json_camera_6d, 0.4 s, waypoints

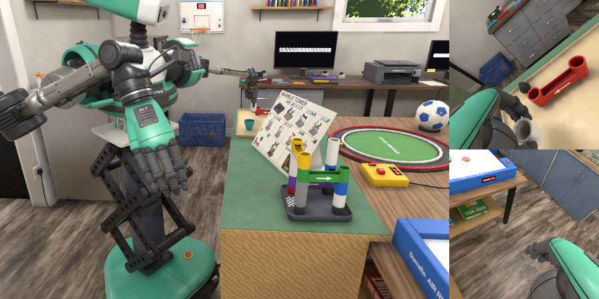R -100 33 608, 15 75 65, 38 56 -73, 96, tips 15 -12 123, 21 106 124, 4 106 125, -13 107 122, -28 104 102. L 177 -276 1911, 1 92 39, -8 39 -92, 27, tips 15 -25 124, 24 -67 125, 6 -67 125, -10 -40 59, -21 -40 54. Base. Camera 1338, 0 -92 -38
{"right": {"position": [-0.100, 0.033, 0.608], "rotation": [0.913, -0.355, 0.201, 0.381, 0.562, -0.734], "gripper": 0.096, "thumb": [0.015, -0.012, 0.123], "index": [0.021, 0.106, 0.124], "middle": [0.004, 0.106, 0.125], "ring": [-0.013, 0.107, 0.122], "little": [-0.028, 0.104, 0.102]}, "left": {"position": [0.177, -0.276, 1.911], "rotation": [0.997, 0.026, -0.073, -0.077, 0.390, -0.918], "gripper": 0.027, "thumb": [0.015, -0.025, 0.124], "index": [0.024, -0.067, 0.125], "middle": [0.006, -0.067, 0.125], "ring": [-0.010, -0.040, 0.059], "little": [-0.021, -0.040, 0.054]}, "base": [0.000, 0.000, 0.000]}

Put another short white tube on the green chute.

{"right": {"position": [-0.101, 0.034, 0.607], "rotation": [0.913, -0.356, 0.201, 0.381, 0.562, -0.734], "gripper": 0.096, "thumb": [0.015, -0.012, 0.123], "index": [0.021, 0.106, 0.124], "middle": [0.004, 0.106, 0.125], "ring": [-0.013, 0.107, 0.122], "little": [-0.028, 0.104, 0.102]}, "left": {"position": [0.202, -0.310, 1.796], "rotation": [0.915, 0.154, -0.373, -0.403, 0.358, -0.842], "gripper": 0.012, "thumb": [0.019, -0.064, 0.107], "index": [0.021, -0.045, 0.117], "middle": [0.005, -0.049, 0.117], "ring": [-0.011, -0.042, 0.057], "little": [-0.021, -0.041, 0.051]}, "base": [0.000, 0.000, 0.000]}
